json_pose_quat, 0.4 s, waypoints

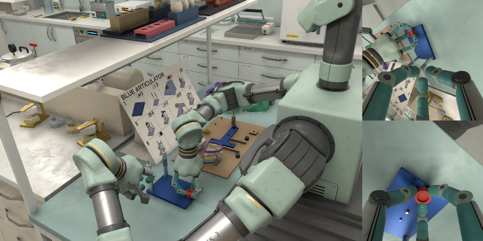R 390 57 30, 0 2 -100, -8 100 2, 22, tips 0 -19 146, 16 9 145, -17 9 146. L 425 233 185, 10 -66 -74, -11 74 -67, 12, tips 0 14 147, 12 -7 146, -12 -7 147. Base. Camera -81 758 763, 50 -72 -48, -84 -54 -6
{"right": {"position": [0.390, 0.057, 0.030], "rotation": [0.001, 0.042, -0.999, -0.009], "gripper": 0.022, "thumb": [0.000, -0.019, 0.146], "index": [0.016, 0.009, 0.145], "middle": [-0.017, 0.009, 0.146]}, "left": {"position": [0.425, 0.233, 0.185], "rotation": [0.028, -0.070, 0.931, -0.356], "gripper": 0.012, "thumb": [0.000, 0.014, 0.147], "index": [0.012, -0.007, 0.146], "middle": [-0.012, -0.007, 0.147]}, "base": [0.000, 0.000, 0.000]}

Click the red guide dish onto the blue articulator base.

{"right": {"position": [0.390, 0.057, 0.023], "gripper": 0.007, "thumb": [0.000, -0.009, 0.141], "index": [0.004, 0.003, 0.140], "middle": [-0.004, 0.001, 0.139]}, "left": {"position": [0.425, 0.233, 0.186], "thumb": [0.000, 0.015, 0.147], "index": [0.012, -0.007, 0.147]}}
